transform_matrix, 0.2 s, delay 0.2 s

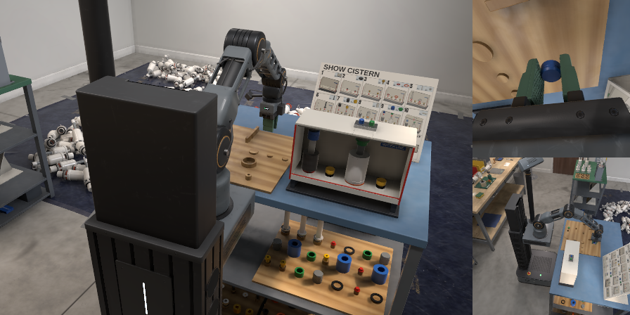R 619 -16 72, 1 0 -100, 99 -10 1, 24. Base. Camera -730 -365 701, 83 29 -48, 35 -94 3
matrix: 0.102 0.995 0.006 0.619 0.995 -0.102 -0.002 -0.016 -0.001 0.006 -1.000 0.072; gripper: 0.024
base: 0.000 0.000 0.000

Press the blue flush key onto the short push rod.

matrix: 0.093 0.996 0.004 0.563 0.996 -0.093 -0.002 -0.061 -0.002 0.004 -1.000 0.149; gripper: 0.013
